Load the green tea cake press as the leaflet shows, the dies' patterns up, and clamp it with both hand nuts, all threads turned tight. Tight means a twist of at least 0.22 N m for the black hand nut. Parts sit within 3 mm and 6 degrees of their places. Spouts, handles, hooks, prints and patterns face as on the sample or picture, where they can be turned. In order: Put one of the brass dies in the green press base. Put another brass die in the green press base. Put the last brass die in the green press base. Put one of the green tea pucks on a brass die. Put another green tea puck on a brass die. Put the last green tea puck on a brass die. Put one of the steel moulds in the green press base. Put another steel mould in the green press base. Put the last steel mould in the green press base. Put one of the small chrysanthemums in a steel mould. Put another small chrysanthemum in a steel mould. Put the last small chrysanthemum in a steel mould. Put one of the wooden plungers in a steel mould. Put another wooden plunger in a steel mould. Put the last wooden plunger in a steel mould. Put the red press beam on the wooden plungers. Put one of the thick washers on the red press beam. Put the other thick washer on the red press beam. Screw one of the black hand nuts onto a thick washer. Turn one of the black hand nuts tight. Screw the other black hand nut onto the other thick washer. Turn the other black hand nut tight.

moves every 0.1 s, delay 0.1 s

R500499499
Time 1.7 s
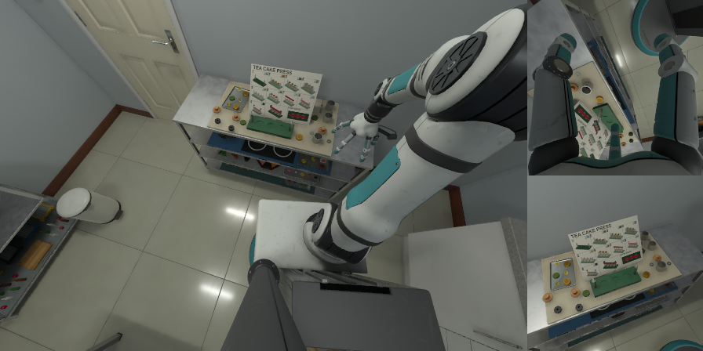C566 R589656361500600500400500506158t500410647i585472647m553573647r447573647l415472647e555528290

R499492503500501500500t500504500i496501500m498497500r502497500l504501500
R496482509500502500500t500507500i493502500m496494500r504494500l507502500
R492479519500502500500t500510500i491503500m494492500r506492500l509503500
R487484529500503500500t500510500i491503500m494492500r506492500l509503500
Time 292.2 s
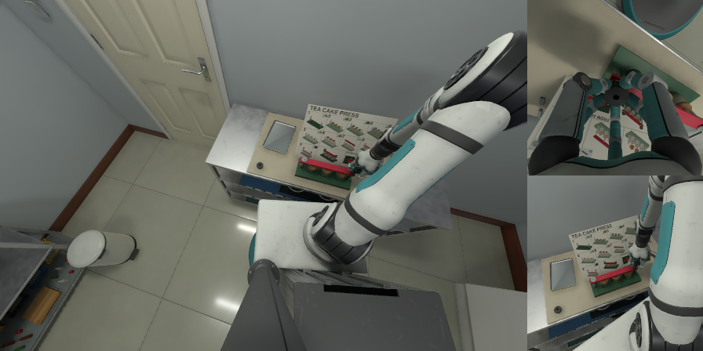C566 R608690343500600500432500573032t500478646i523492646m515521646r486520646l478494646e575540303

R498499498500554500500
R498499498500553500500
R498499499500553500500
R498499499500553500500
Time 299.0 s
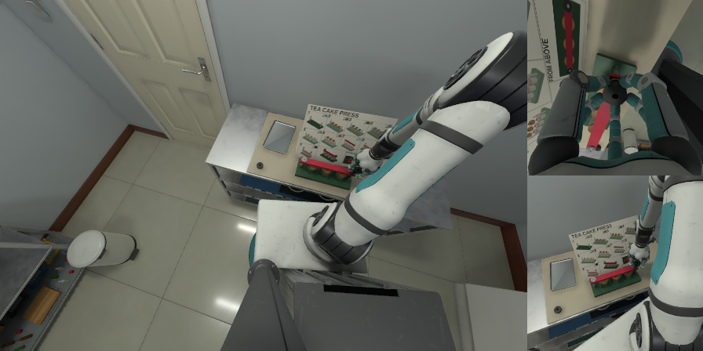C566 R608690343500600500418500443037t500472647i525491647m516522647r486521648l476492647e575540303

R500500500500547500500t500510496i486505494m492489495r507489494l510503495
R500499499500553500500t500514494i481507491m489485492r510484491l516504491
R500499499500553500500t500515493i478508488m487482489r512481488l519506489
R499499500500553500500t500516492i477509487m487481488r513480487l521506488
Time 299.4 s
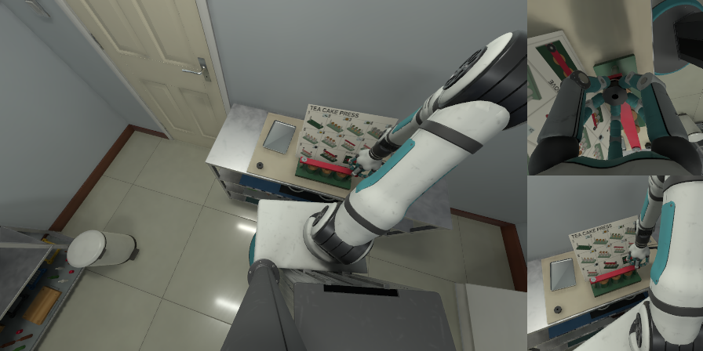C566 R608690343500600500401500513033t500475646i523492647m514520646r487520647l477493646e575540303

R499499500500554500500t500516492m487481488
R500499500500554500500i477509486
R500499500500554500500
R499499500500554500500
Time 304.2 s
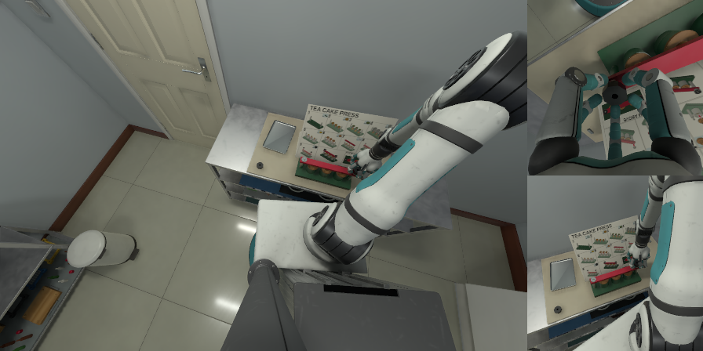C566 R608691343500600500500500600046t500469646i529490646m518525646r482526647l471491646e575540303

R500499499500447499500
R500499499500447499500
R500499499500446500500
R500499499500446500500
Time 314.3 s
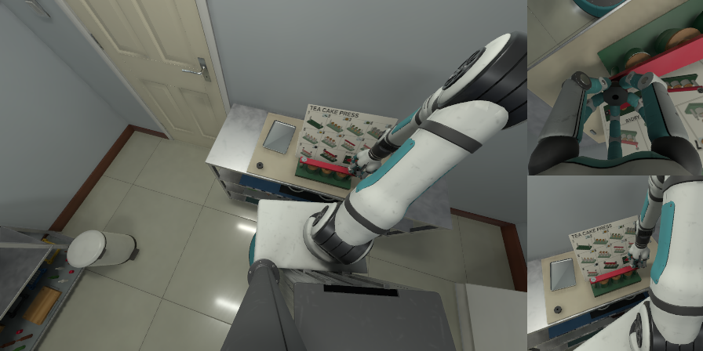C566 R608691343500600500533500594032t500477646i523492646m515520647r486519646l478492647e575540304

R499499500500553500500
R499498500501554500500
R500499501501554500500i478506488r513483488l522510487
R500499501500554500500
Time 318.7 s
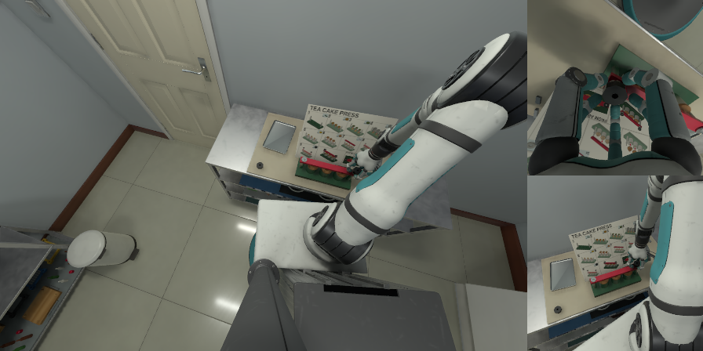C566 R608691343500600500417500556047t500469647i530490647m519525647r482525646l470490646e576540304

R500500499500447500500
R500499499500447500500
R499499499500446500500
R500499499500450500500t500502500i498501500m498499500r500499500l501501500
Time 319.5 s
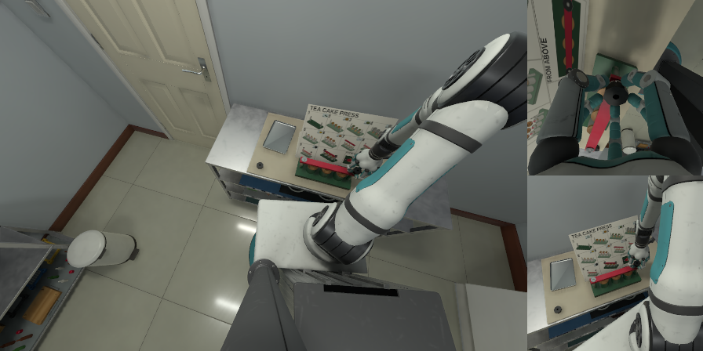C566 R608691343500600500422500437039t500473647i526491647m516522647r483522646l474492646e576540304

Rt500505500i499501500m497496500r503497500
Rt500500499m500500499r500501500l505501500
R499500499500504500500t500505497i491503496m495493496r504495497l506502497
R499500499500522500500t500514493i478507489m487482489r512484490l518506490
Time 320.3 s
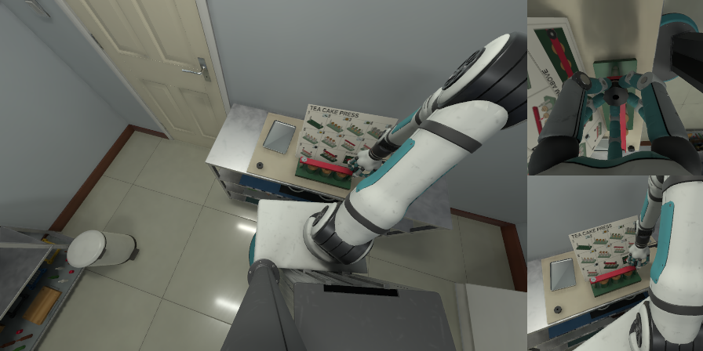C566 R608691343500600500400500492031t500477646i523491647m515519646r486519646l478494646e576541304

R499499499500552500500t500526484i465514474m478470475r521472477l534509476
R499499499500552500500
R499499499500552500500
R499499500500553500500
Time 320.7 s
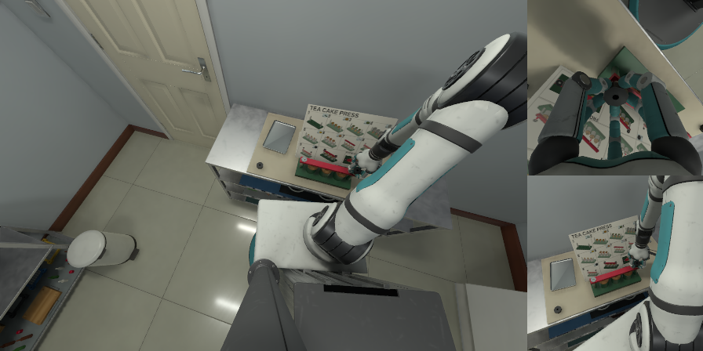C566 R608692343500600500423500564031t500478646i523491646m515519646r485519645l478493646e576541304

R499499500500553499500
R499499500500552499500
R499499500501552500500
R499499500501552500500
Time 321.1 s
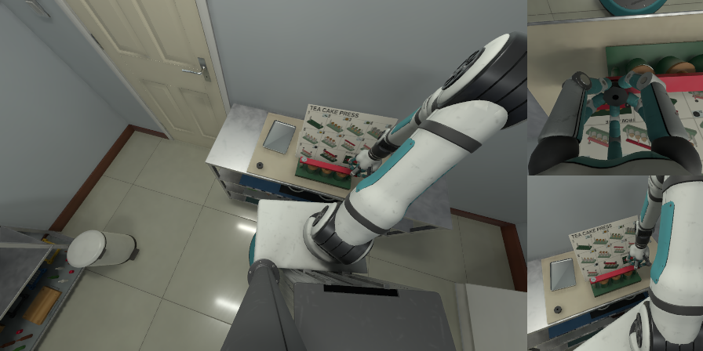C566 R608692343500600500490500600031t500477646i522491646m514519646r485519645l478493646e576540304

R499499500500552500500
R499499500500552500500i466515474m478471475r522473477l534508476
R499499500500552500500
R500499501500552500500
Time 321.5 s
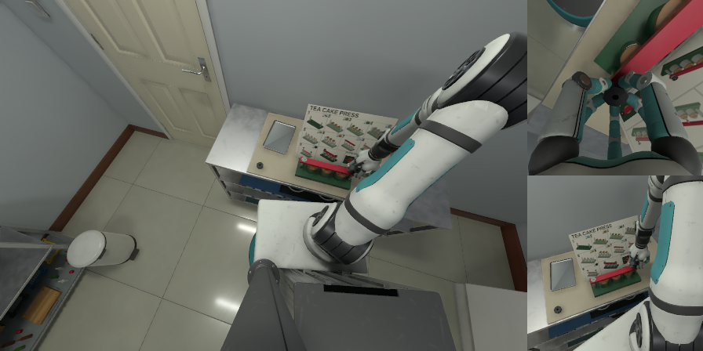C566 R608692343500600500563500578031t500478646i522491646m514519646r485519645l478493646e576540304

R500499501500553500500
R500499500501553500500
R500499500501550500500
R500499500500540500500
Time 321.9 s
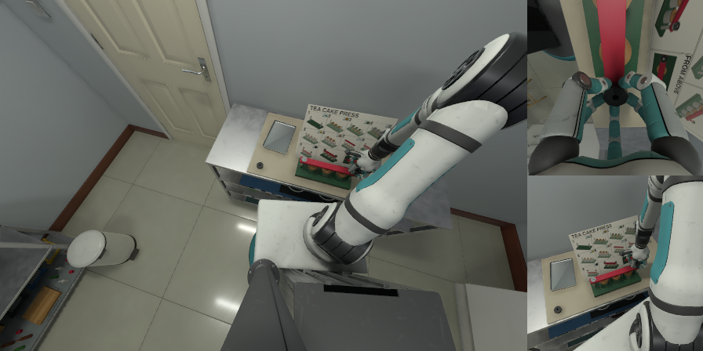C566 R608692343500600500598500521031t500478646i522491646m514519646r485519645l478493646e576541304

R500499500500529500500t500523486i468515477m480473478r521476479l532506478
R500498500500523500500t500518491i475513484m484478485r518482486l525504485
R500498500500522500500t500521489i472514481m482475482r519479483l529505482
R500499500500522500500t500523486i468515477m480473478r521476480l532506479
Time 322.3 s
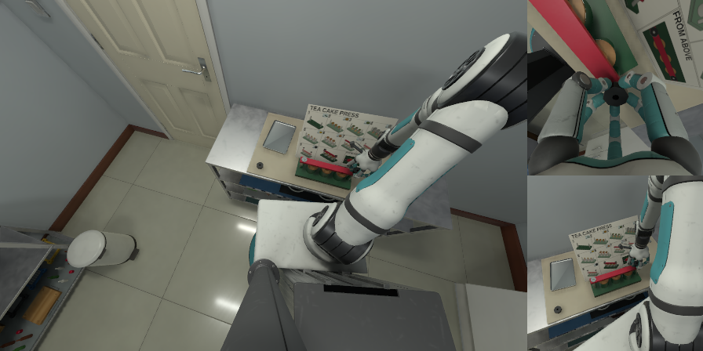C566 R608692343500600500595500469031t500477646i523491647m515519646r486519646l478493646e576541304

R500499500500522500500t500526484i465516473m477470474r522473476l535507475
R501499500500523500500l535506475
R501499500500523500500t500525484m477471474
R501499500500523500500i466518474l535505476
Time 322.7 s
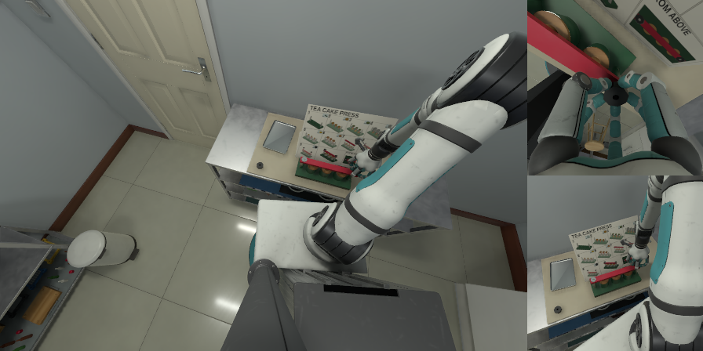C566 R608692343500600500583500444031t500478646i522491646m515519646r486520646l478494646e576541304

R501498500500523500500
R501498500501523500500
R501499500501522500500i467520474m475472475r519471477l535502476
R501498500500517500500m473473475l535500476
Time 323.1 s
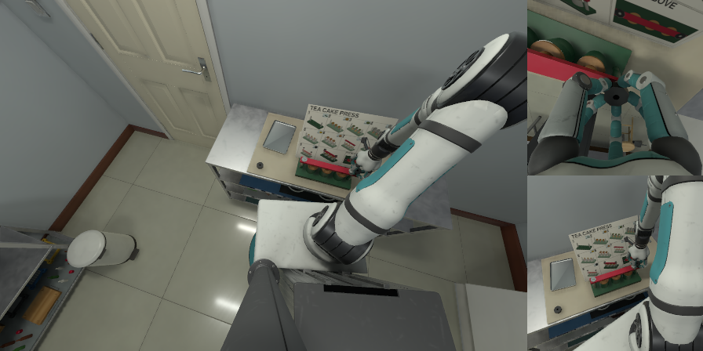C566 R608692343500600500560500420031t500478646i522489646m517518646r488521645l478496645e576540304

R501498500500512500500
R502498500500509500500i467523473m472474474r517470477l535499476
R502498500500509500500
R502498500500509500500i468524473m471474474r516470477l536498476
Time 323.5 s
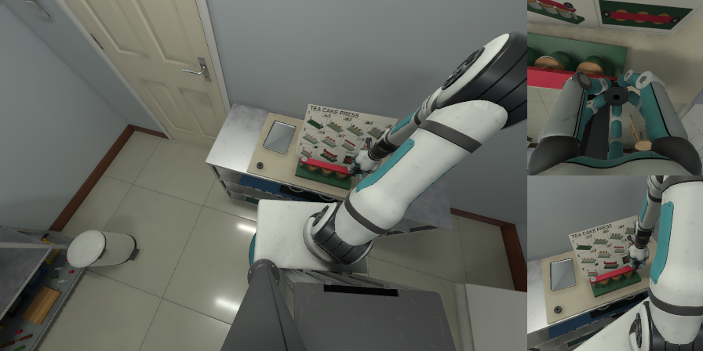C566 R608692343500600500544500410031t500478646i522489647m518518646r489521645l478496645e576541304

R502498500500509500500
R502498500500509500500i468525473m471475474l536497476
R502498500501510500500
R502498500501510500500i468526473m470475474r515469478l536495476
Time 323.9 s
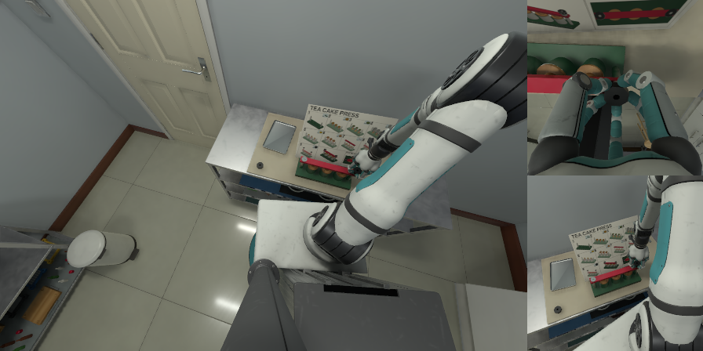C566 R608692343500600500534500406031t500478645i522489647m517518646r489521645l478496645e576541304

R500499499500497500500
hold
hold
hold
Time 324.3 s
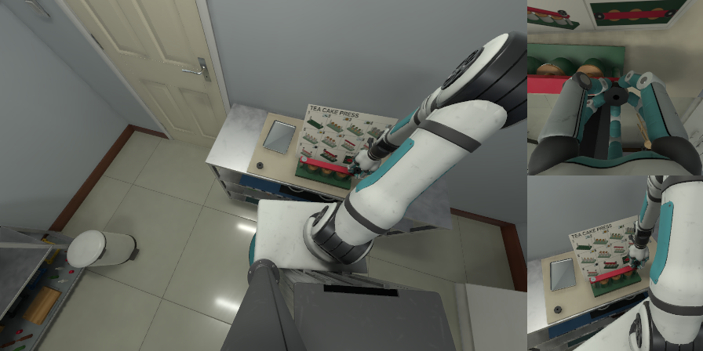C566 R608692343501600500537500407031t500478646i523491647m515519646r486520646l478494645e575540304

hold
Rt500514493i478512486m484483488r510482489l523499488
R500499499500502501500t500501499i498502499m498498499r501498499l502500499
Rt500499500i501500500m500501500r499500500l500499500
Rl500499500
Rt500500499i500501500m499501500r500500499l500499500
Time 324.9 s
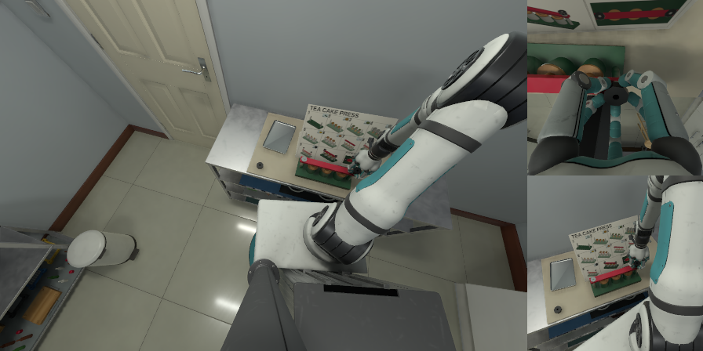C566 R608692343500600500536500407035t500476646i525489647m517520647r485521646l476494646e576541304

Ri501501500m500501500
Rt500496499i504500499m501503499r498503499l497498499
R500499499500501500500t500494500i506501499m502505499r496504500l495497499
R500494499t500494501r496504501l495496500
R500489499i502501500m500502500r498502501l497498501
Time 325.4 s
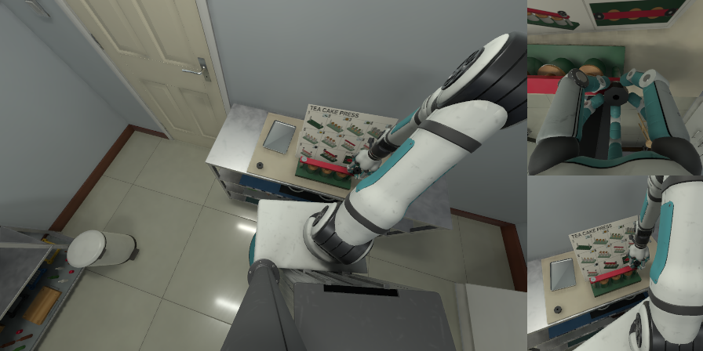C566 R608691343500600500535500406043t500471645i529490646m518524646r483524645l473492645e575540304

R499491498t500499501r500500501
hold
hold
hold
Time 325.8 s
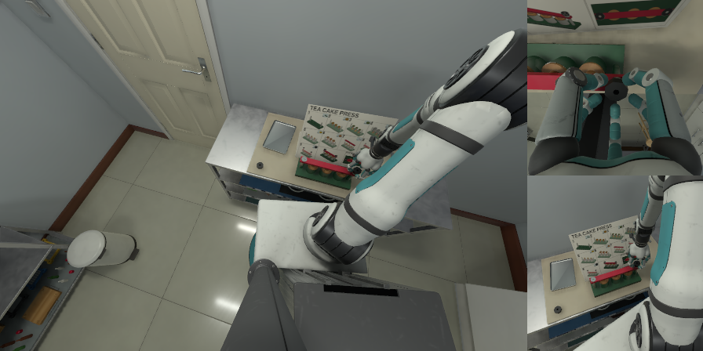C566 R608689343500600500535500406046t500469647i530490646m518525646r482525647l471490646e574539302

R498485500500498500500t500498500i501499500m501501500r499501500l498500500
R492472501501495500500
R477469503501490500500
R462474505500487500500i501500500
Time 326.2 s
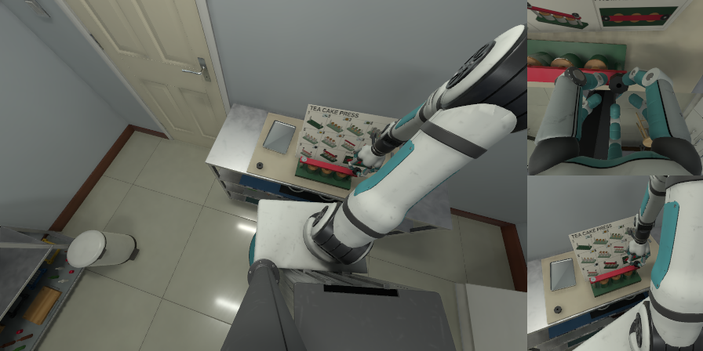C566 R605681344500600501540501408048t500468647i530490646m519526646r482526647l469490646e571536299

R452485507499486500500
R447495508500486500500
R446503508500486500500
R447506508500486501500
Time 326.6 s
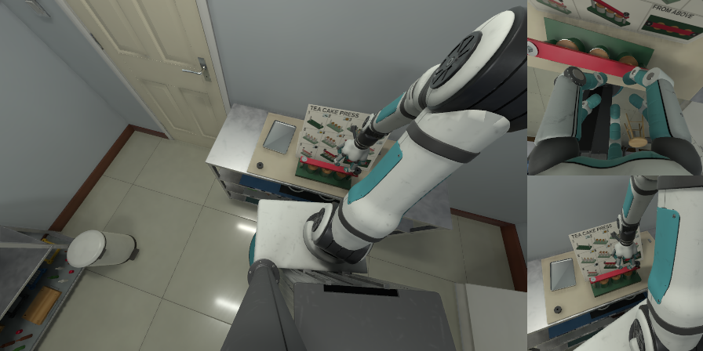C566 R582677348501600500560499420049t500467647i531490646m519526646r481526647l469490647e557530295

R447508509500485501500
R447510509500485501500
R447511509500486501500
R448511508500486501500
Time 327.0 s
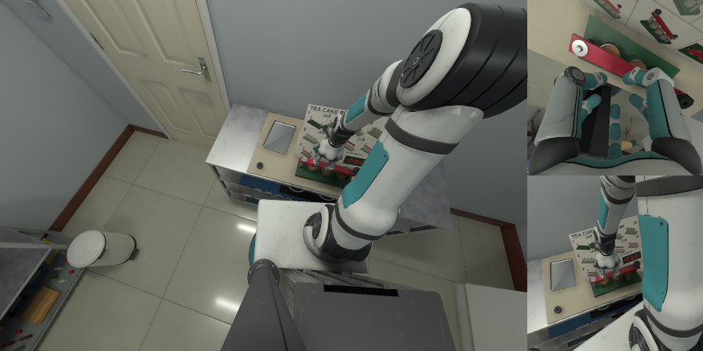C566 R559681352501600499576499435049t500467647i531490646m519526646r481526647l469490647e549531300

R448511509501486501500
R448511509501486501500
R448511509500486501500
R448511509500485501500
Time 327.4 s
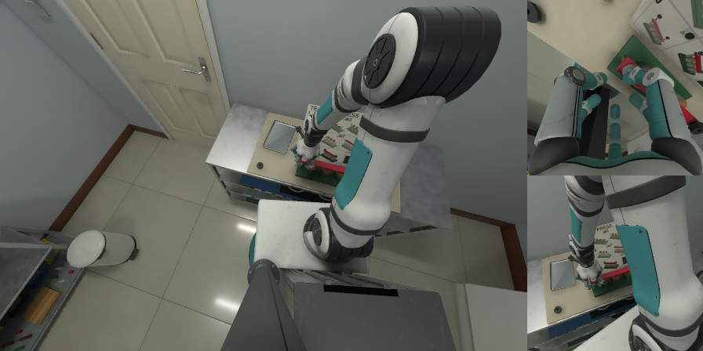C566 R539685355501600500587499450049t500467647i531490646m519526646r481526647l469490647e542533304

R448512509500485501500
R448513510501486501500
R449513510501486501500
R450514509500486501500
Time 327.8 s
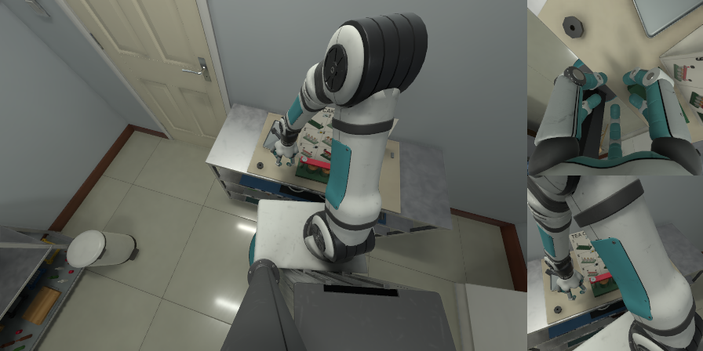C566 R516690359501600500595499470049t500467647i531490646m519526646r481526647l469490647e530538311

R451517508500486501500
R453521508500486501500
R462523507500488501500
R472523505500490501500
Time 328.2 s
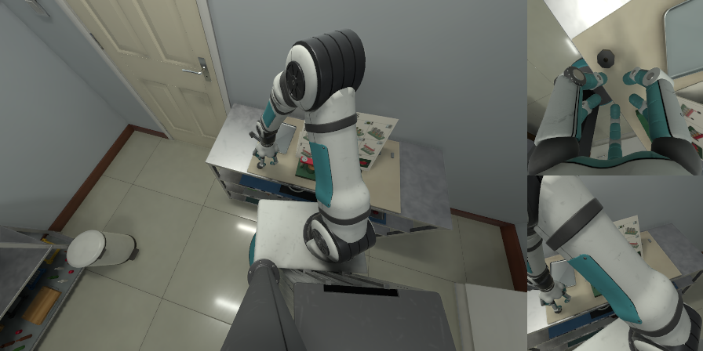C566 R496699363501600499600499491049t500467647i531490646m519526646r481526647l469490647e518546317

R483520503501492501500
R492516501501495501500
R498509499500497501500
R500503499
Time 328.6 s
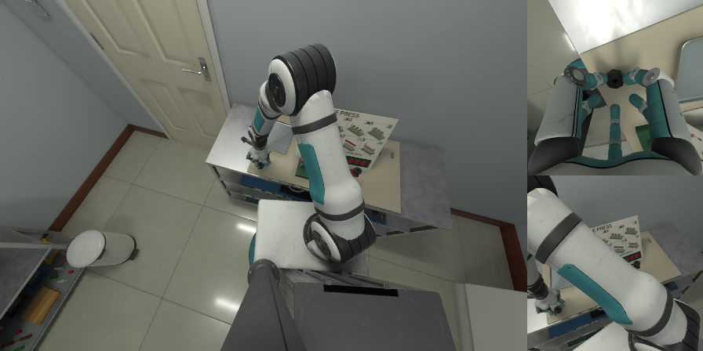C566 R489707364501600500600499501049t500467647i531490646m519526646r481526647l469490647e511553322

hold
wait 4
R502499499
hold
R502499499
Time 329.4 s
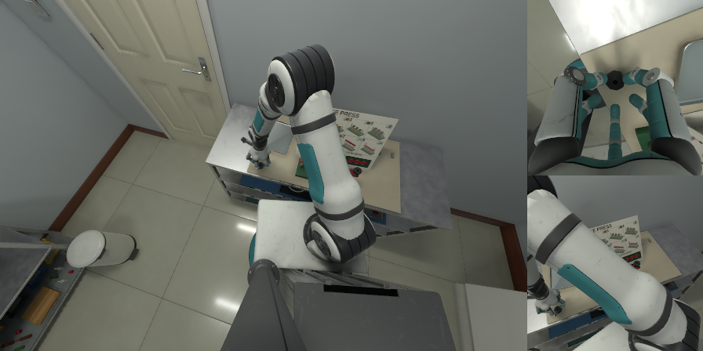C566 R489707364500600500600500501049t500467647i531490646m519526646r481526647l469490647e511554322

hold
hold
R500508499
R500517499
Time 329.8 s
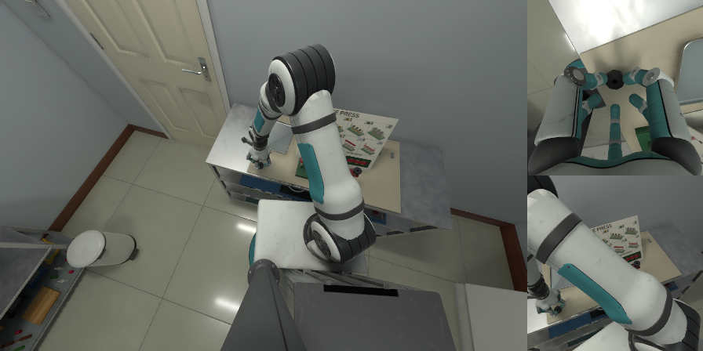C566 R489709364500600500600500501049t500467647i531490646m519526646r481526647l469490647e511555323

R501521499
R501519499t500502500i499500500m499499500r501498500l502500500
R501515499t500505500i496501500m497497500r503496500l505501500
R501510499r503496500
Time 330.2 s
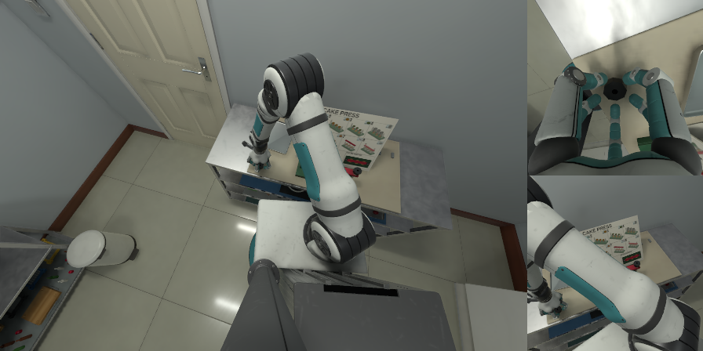C566 R489717364500600499600500501047t500468647i531490646m519526646r482525647l469490647e509560327

R501505499501499500500t500505500i496502500m498497500r503496500l505501500
Rt500505500i496502500m498496500r503496500l505502500
Rt500505500i496502500m498496500r503496500l505502500
Rt500503500i495501500m497496500r503495500l505502500
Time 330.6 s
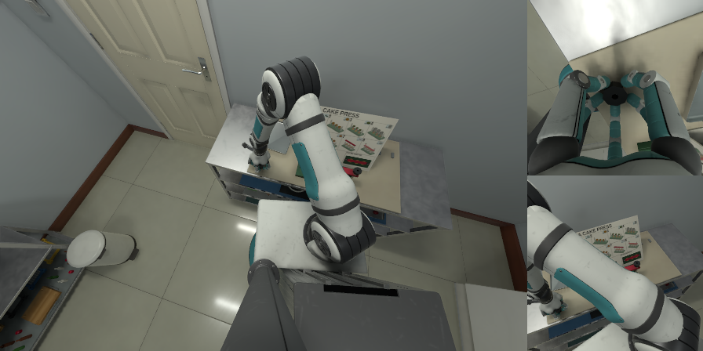C566 R489719364500600500600500502036t500475647i526492647m516521646r485521647l475492647e508562328

Rt500499500i500499500m499499501r500499500l500500499
Rt500507497i491502496m495494496r506492495l509502496
Rt500513493i483506491m490487491r511485490l517505491
R501499499500501500500t500518491i477508487m487482487r514480486l523507487
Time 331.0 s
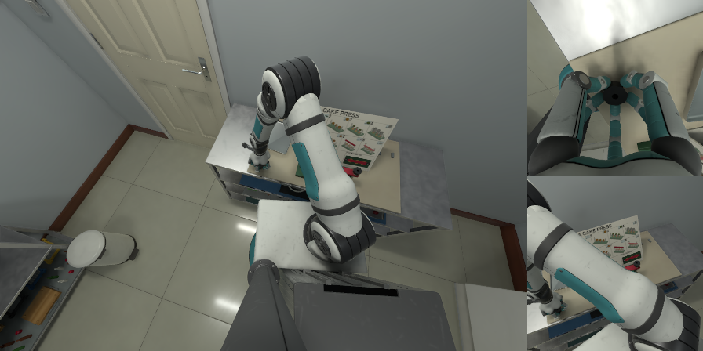C566 R489719364500600500600500502033t500475647i525492647m515520646r486520647l476492647e508562328

hold
Rm488484489
Rr513482488
Ri478506488
R500497499
R501487499500498501500
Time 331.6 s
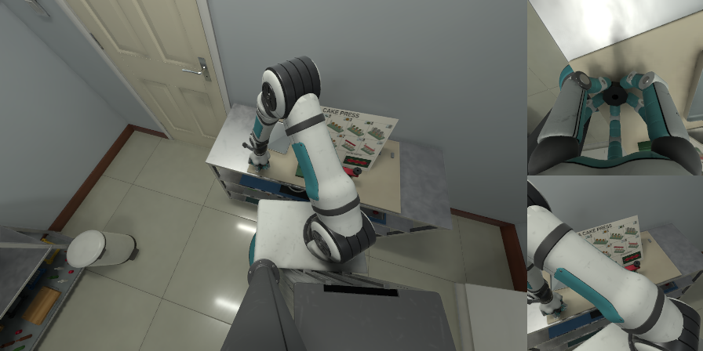C566 R489718364500600500600500501031t500476646i524493646m514519645r486519646l477493646e508562328

R501478499500496501500
R503477499500491500500
R503481499500484500500
R505484498500481500500
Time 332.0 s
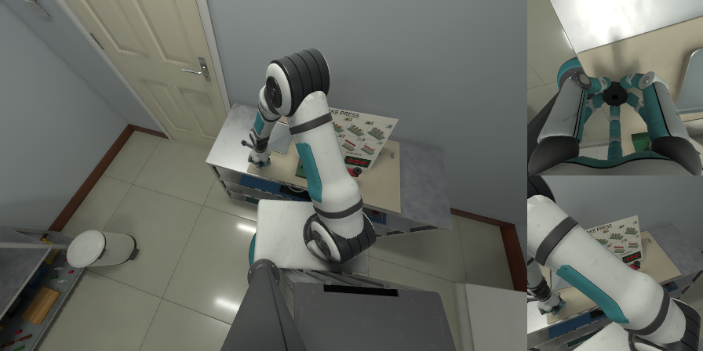C566 R489711364500600500599500512031t500476646i524493646m514519645r486519646l477493646e510557325

R507485499500481500500l522505488
R508485499500481500500
R508486498500481500500
R509486498500481500500
